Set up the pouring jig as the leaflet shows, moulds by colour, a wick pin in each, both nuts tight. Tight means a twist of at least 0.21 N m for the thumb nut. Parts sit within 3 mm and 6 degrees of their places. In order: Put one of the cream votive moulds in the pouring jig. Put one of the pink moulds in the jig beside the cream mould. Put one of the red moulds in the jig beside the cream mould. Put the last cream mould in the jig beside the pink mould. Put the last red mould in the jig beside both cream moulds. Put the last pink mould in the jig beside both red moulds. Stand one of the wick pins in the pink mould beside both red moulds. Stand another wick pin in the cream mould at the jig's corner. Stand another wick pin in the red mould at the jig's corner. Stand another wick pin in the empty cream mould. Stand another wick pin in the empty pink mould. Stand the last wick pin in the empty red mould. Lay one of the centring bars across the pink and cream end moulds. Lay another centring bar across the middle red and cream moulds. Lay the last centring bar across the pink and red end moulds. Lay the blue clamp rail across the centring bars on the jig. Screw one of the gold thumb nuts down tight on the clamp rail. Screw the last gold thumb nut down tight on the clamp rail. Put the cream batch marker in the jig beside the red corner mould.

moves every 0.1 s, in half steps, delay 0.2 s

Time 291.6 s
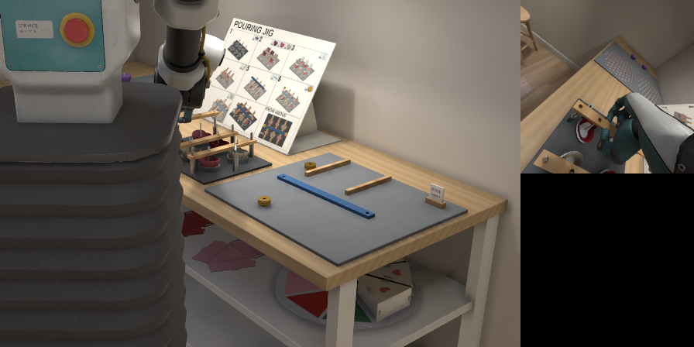C522 R452639679500600500438500578006t518532607i519560608m507545563r490543556l478542551e463586583

R498506500
R498510498
R498510498
R498508498
R498508498
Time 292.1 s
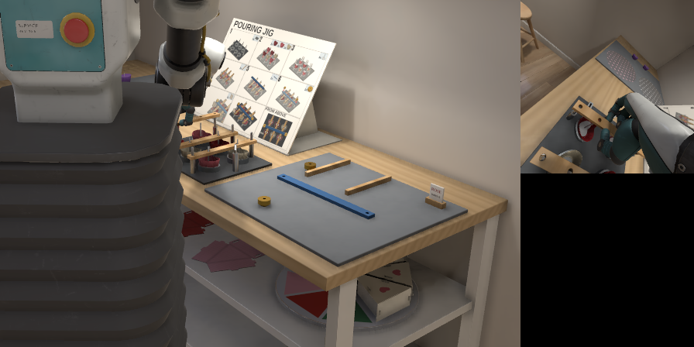C522 R453641680501600501436500577006t518532607i519560608m507545563r490543556l478542551e463586584

R498510498
R498508498
R498508498
R498508498
R498508498
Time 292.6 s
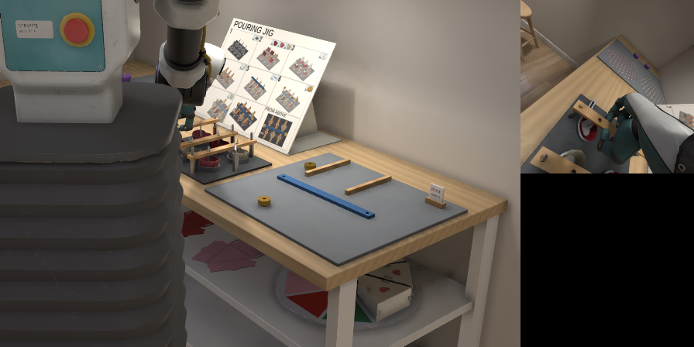C522 R453644680501600501436500577006t519532607i519560608m507545563r490543556l478542551e463586584

R498508498
R498510498
R498506498
R498502498
hold
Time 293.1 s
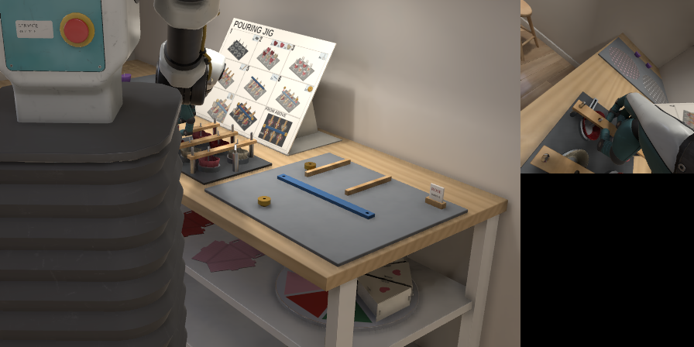C522 R453648680501600501436500577006t519532607i519560608m507545563r490543556l478542551e464585585

hold
Rt500504498i501495497
Rt500501500i500499500
Rt500498500i500502500
Rt500496500i500504500
Rt499492500i499509500m500500502r500499501l500499501
Rt499492501i499509499m500499506r500497503l501497503
Rt499496500i499506500r500498506l500499504
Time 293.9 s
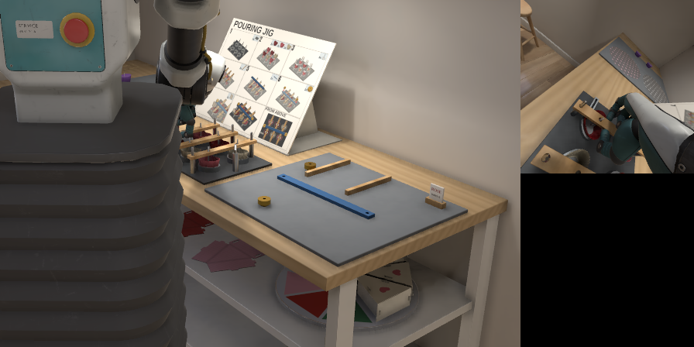C522 R453648680501600501436500577010t519529607i519563608m507545563r490543556l478542551e464585585

Ri499502500m500500506l500499503
Rt499501499i499500500m500500506r500500503l500500506
Rr500500502
R498494498i500499500r500500502
R498492498r500500502
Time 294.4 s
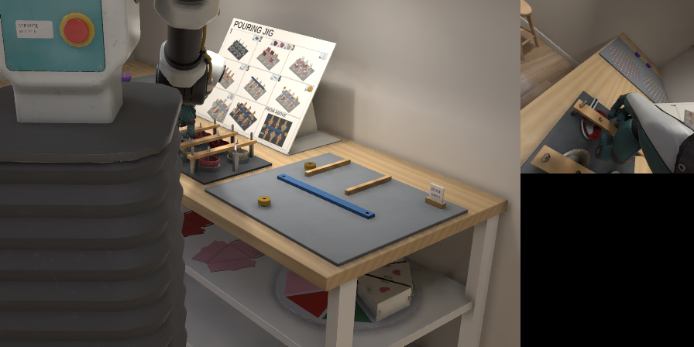C522 R453648680501600501436500577019t517523607i517571608m507544571r490540562l478539556e464585585

R498484498r500500502l501500501
R498472498r500500502
R505464495500504500500r500500502
R519464483500512500500
R537468467500520500500
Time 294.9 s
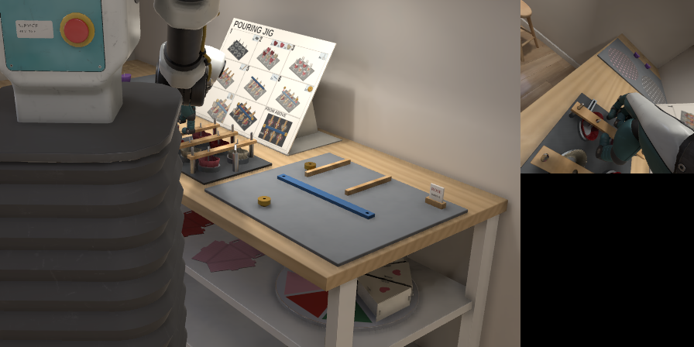C522 R453645680501600501436500577018t517524606i517570608m507544574r490540565l479539560e463586584

R552474451500530500500
R563478442500536500500
R565482439498538500500
R567482441498538500500
R565484441498538500500
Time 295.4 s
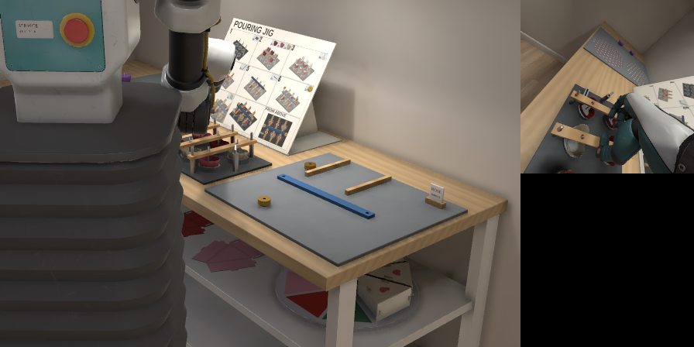C522 R463639671501600501453499588018t517524606i517570608m507544574r490540566l479539560e466595572

R565484443500536500500
R565486441500536500500
R565488441500538500500
R567492439498538500500
R567498439498538500500
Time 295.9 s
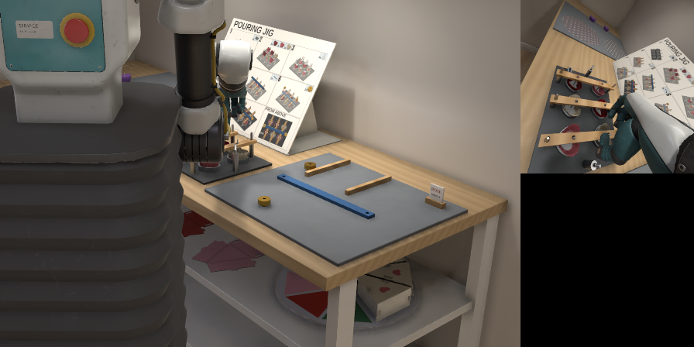C522 R483635655501600501488499599018t517524606i517570608m507544574r490540566l479539560e473603556

R567508441498538500500
R565516443500538500500
R565522443500538500500
R565522441500536498500
R565522441498536498500
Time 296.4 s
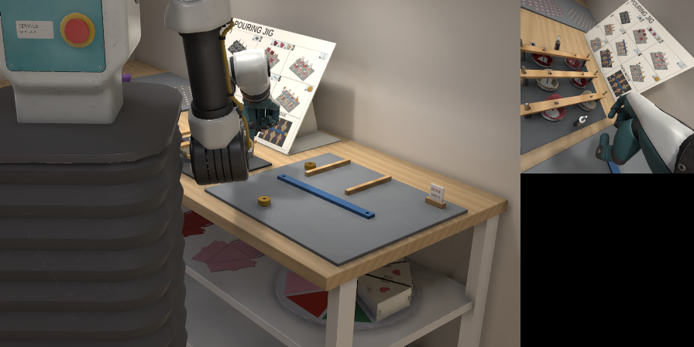C522 R500637639500600500522500597018t517524606i517570608m507544574r490540566l479539560e483607540

R567524441498538500500
R567524443500538500500
R565524443500538500500
R565526443500538500500
R561526444500536500500
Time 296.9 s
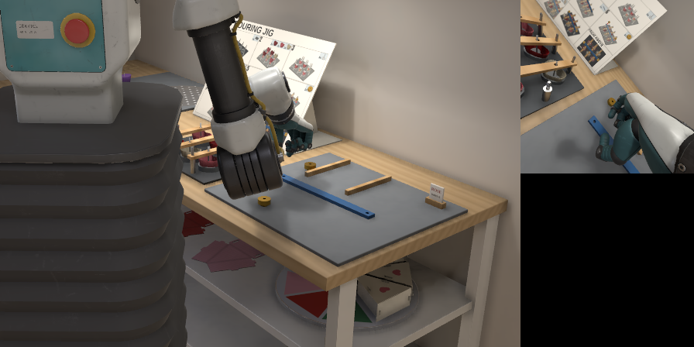C522 R518643624500600500553500585018t517524606i517570608m507544574r490540566l479539560e496605525

R551524453500530498500
R542522462498524498500
R528524476498518500500
R516522486500510500500
R507512495500504500500
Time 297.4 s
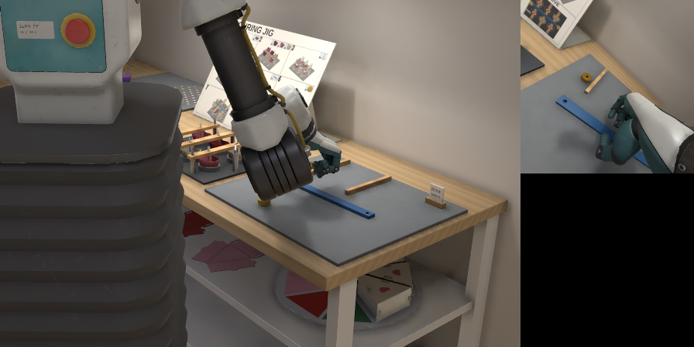C522 R532650612500600500574500567018t517524606i517570608m507544574r490540566l479539560e506600515

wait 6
R498498502
hold
R498498502
hold
R498498502
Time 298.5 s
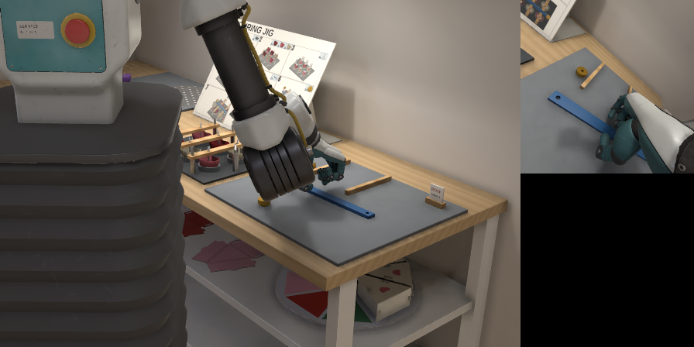C522 R534653611500600500576500565018t517524606i517570608m507544574r490540566l479539560e507600514

hold
R498500502
R498504502
R498508502
R496510501
R496510501
R498508502
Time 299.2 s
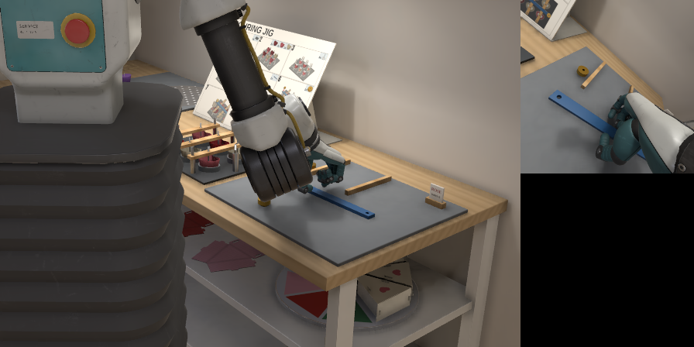C522 R533654611500600500576500565018t517524606i517570608m507544574r490540566l479539560e506600515

R500508502
R500508500
R498506500
R498496500
R498496500
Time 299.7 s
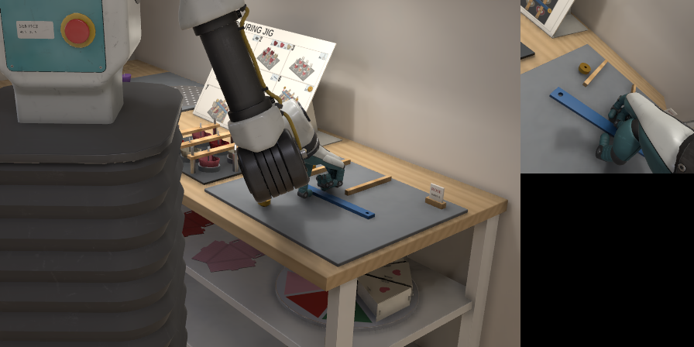C522 R533657612500600500576500565018t517524606i517569607m507544574r490540566l479539560e505601515

hold
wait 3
Rt500505500i500495500
Rt501505500
Ri501495500
Ri501495500
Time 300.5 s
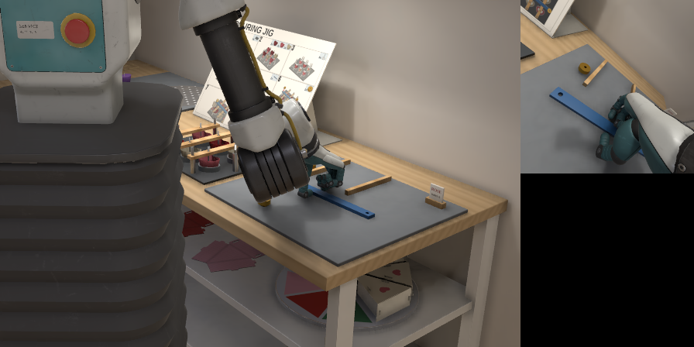C522 R533657612500600500576500565015t517526606i517567608m507544574r490540566l479539560e505601515

Rt500501500i501495500
Rt500502500i500495500
Rt500501500i500499500
Rt500503499i500496498r500500499l500500499
R498500500t501507497i502492496m500500497r500500497l500500497
Rt501510495i502489494
R498502500m500500497r500500497l501500497
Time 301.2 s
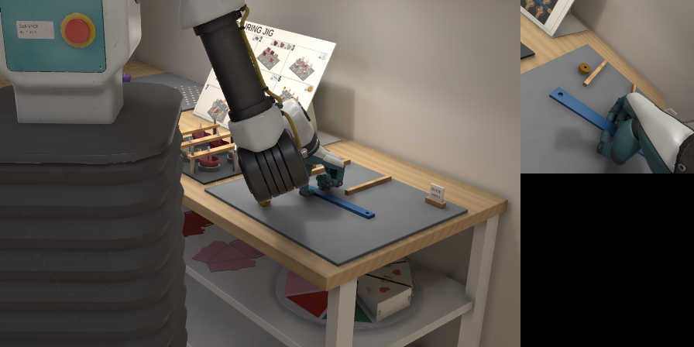C522 R533657612500600500576500565008t517530606i518561608m507544574r490540566l479539560e505601515

Rt501511495i502487494m500500497r500500497l501501497
Rm500500497
R498500502m500500497r500500497l500500498
Rm500500497r500501497l500500498
hold
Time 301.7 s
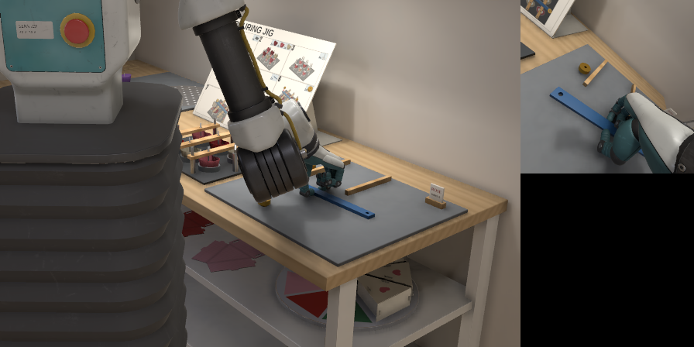C522 R533657611500600500576500565007t518531606i518561608m507544569r490540561l479540555e505601515

Rm500500497r500501498l500501498
hold
hold
R498492502m500501498r499501499l500501499
R498486500
R498476502
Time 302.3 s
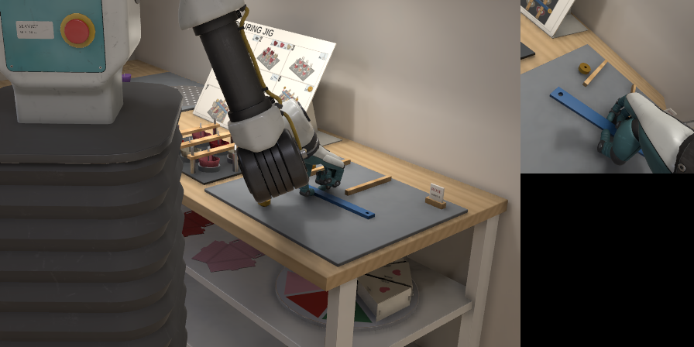C522 R533657611500600500576500565007t518531607i518561608m507544564r490541557l478541552e505601515

R497468504r500501499
R498458512500498498500
R499450524498496498500
R498442540498496500500
R497436550500494500500
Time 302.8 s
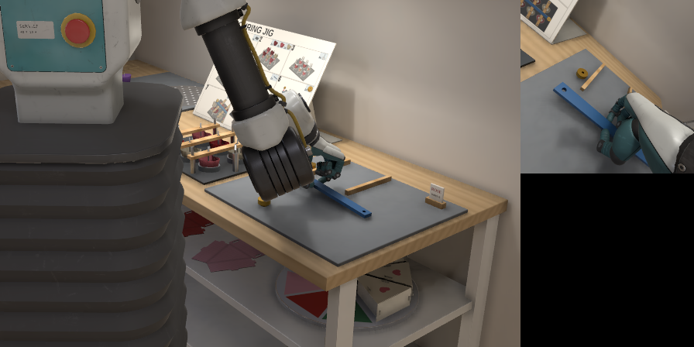C522 R533651612500600500576500565007t519531607i518561609m507545563r490542556l478542551e507600515

R497442548500494500500
R498448542500494500500
R497460534
R498470526
R498484514500498500500
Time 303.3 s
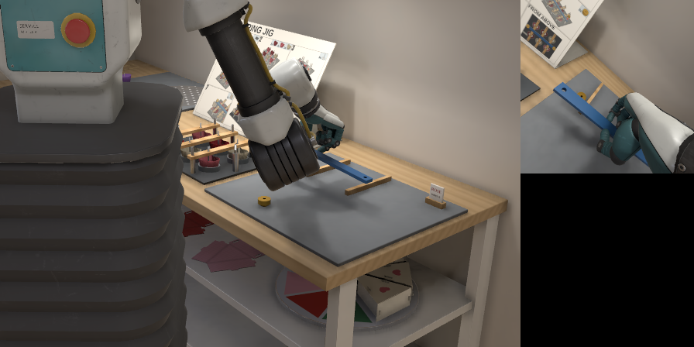C522 R533637623500600500573500569007t519531607i518561609m507545563r490542556l478542551e510600526

hold
hold
hold
hold
hold
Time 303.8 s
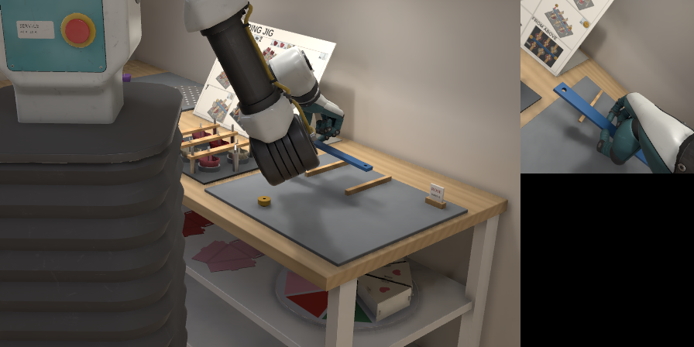C522 R533634626500600500571500570007t519531607i518561609m507545563r490542556l478542551e510600530

hold
B503505499
B507512497
Rt499511494i503487492r500501500 B512521495
B517530493
B522539491
B525545489
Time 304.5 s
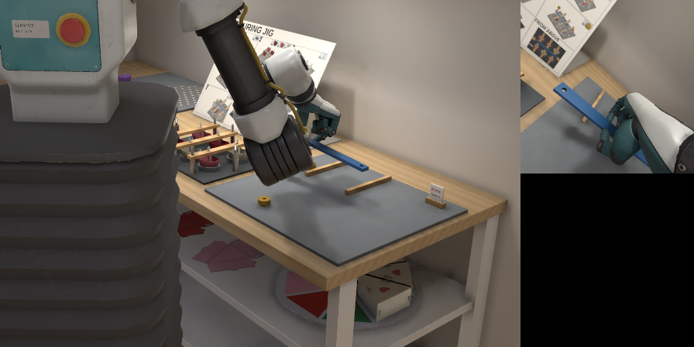C522 R531634627500600500572500570007t519531607i518561609m507545563r490542556l478542551e505600532

B529551488
B531555487
B533557486
B534559485
B535560485
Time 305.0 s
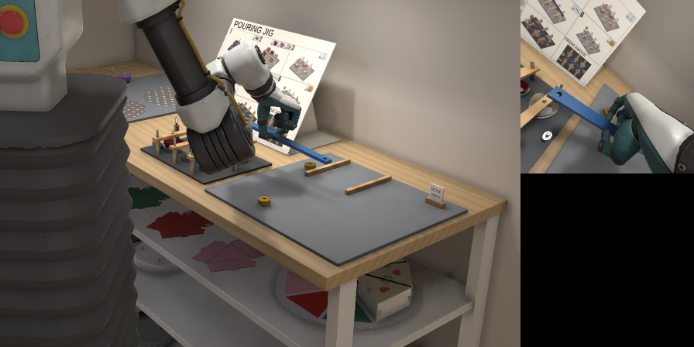C522 R509633638500600500575500566007t517531607i520561609m507545563r490543556l478542551e480600543

B534560486
B532556487
B530552487
B528548488
B524542490
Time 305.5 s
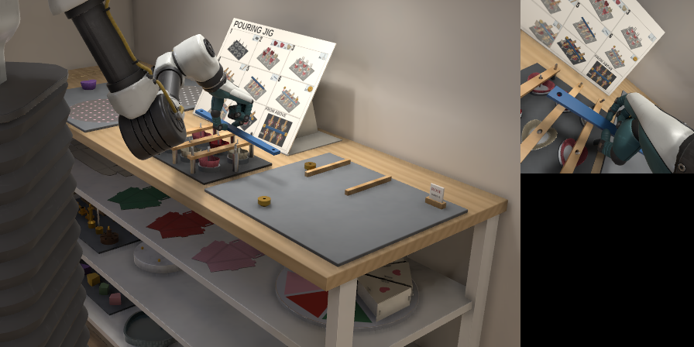C522 R483634652500600500578500562007t517531607i520561609m507545563r490543556l478542551e450600558

B519534492
B514526494
B510517496
Rt502510495 B505509498
hold
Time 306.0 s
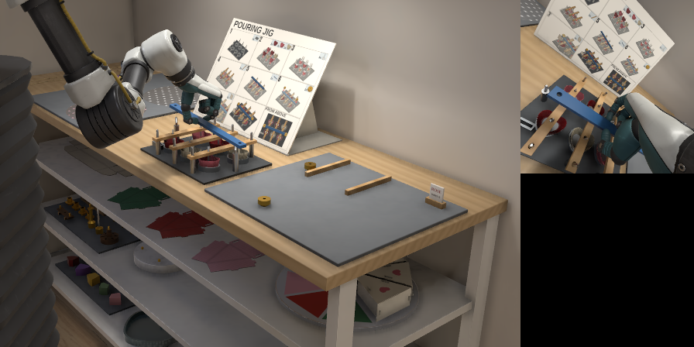C522 R467634662500600500580500559007t517531607i520561609m507545563r490543556l478542551e431599569

hold
hold
hold
hold
hold
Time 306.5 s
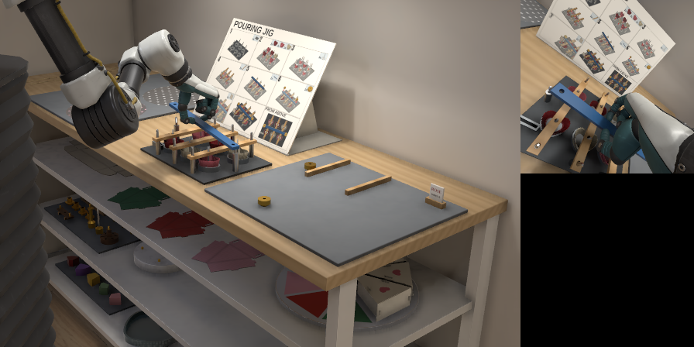C522 R466634662500600500581500559007t518531607i520561609m507545563r490543556l478542551e429600570

hold
hold
R501498524500496500500
R501500549500494500500
R500508553
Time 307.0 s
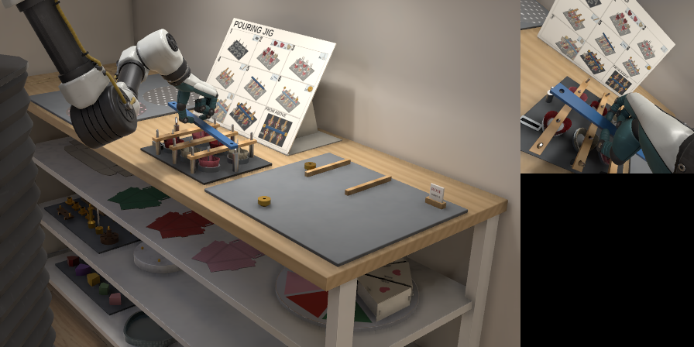C522 R465634663500600500581500559007t518531607i520561609m507545563r490543556l478542551e429600570

R501518536500496500500
R500514516
hold
R498496498
hold
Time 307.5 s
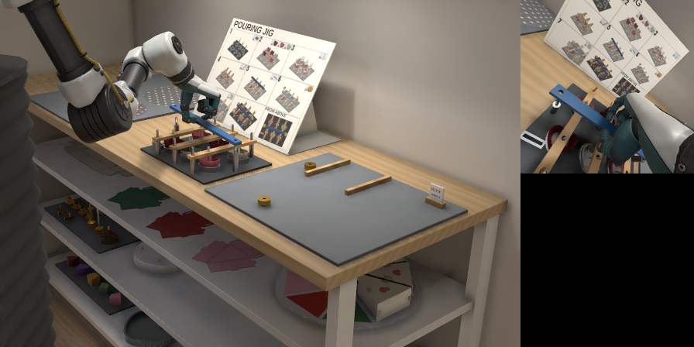C522 R466637672500600500578500562007t519531607i520561609m507545563r490543556l478542551e425601580

hold
R498498500500500498500
R498500498495502493500
R498502498490502488500
R498504500491502491500
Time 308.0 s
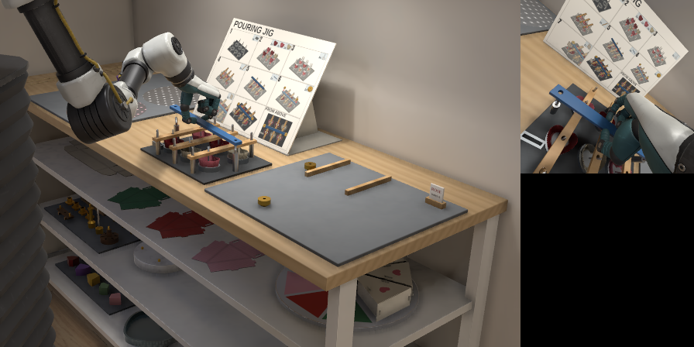C522 R466637672501600500578499562007t519531607i520561609m507545563r490543556l478542551e425601580

R498506500
R498508500
R498510498
R498508500
R496508499
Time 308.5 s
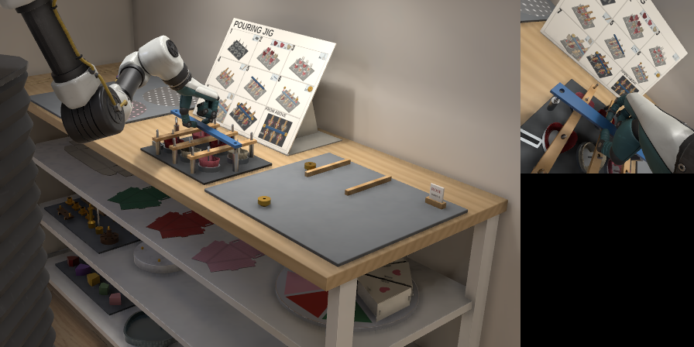C522 R466639672506600495579499561007t519531607i520561609m507545563r490543556l478542551e421603582

R498508500
R498508500
hold
hold
hold
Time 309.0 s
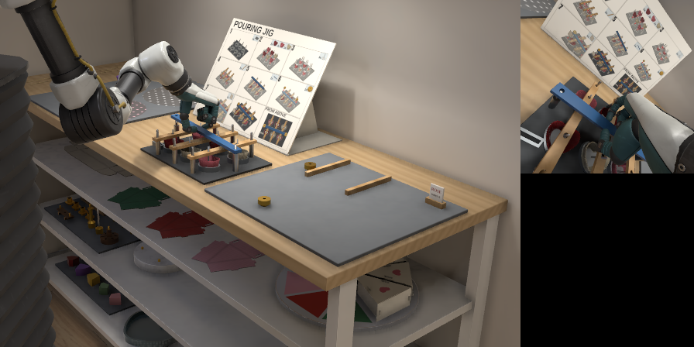C522 R466643671506600495579499561007t519531607i520561609m507545563r490543556l478542551e420603582

hold
hold
hold
R498496498
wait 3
R498498500
R498502502
R498506502
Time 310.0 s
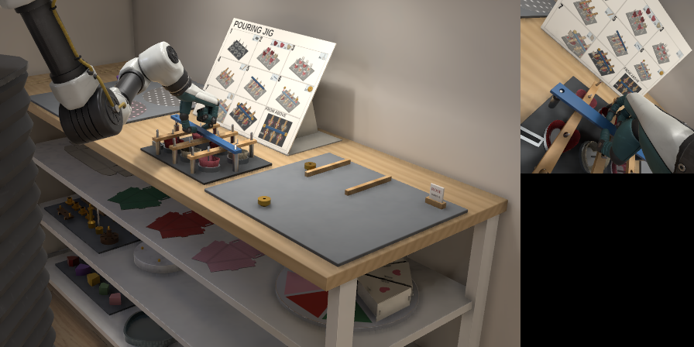C522 R466643671506600495579499561007t519531607i520561609m507545563r490543556l478542551e420603582

R498506502
R498508500
R498508500
R498510500500500502500
R500498500500500500500
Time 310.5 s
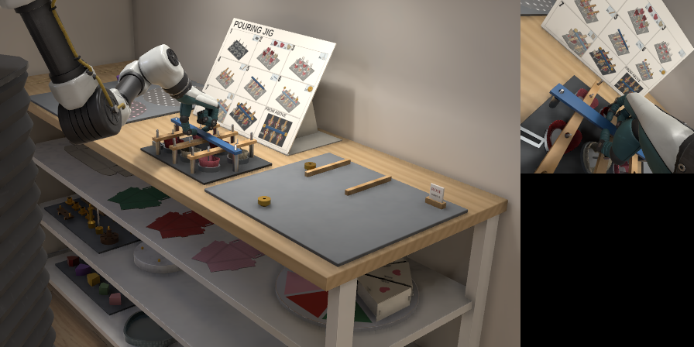C522 R466644672506600495579498561007t519531607i520561608m507545563r490543556l478542551e420603582

R498496500
hold
hold
hold
hold
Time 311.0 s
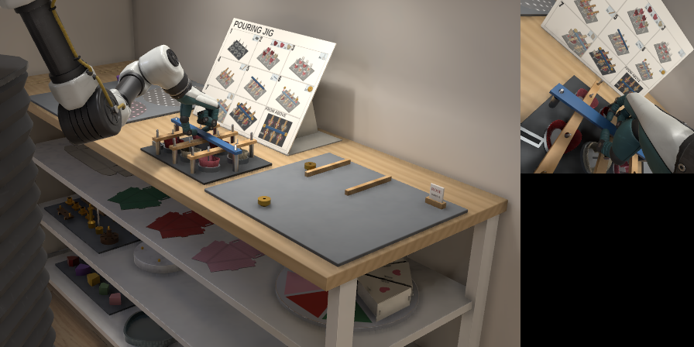C522 R466644672506600495579498561007t519531607i520561608m507545563r490543556l478542551e420603582

hold
R498500500498500502500
R498506500
R498508500
R498496500
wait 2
